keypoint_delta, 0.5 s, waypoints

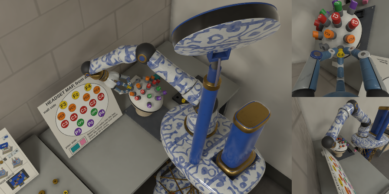R -103 1371 1138, 72 68 11, -65 73 -23, 15, tips 0 -15 146, 14 8 146, -13 8 146. Base. Camera 2331, -1 79 61, 100 1 0

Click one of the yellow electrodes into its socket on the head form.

R501502501492510495510489502t500511494i484491491m514491492 B500500500
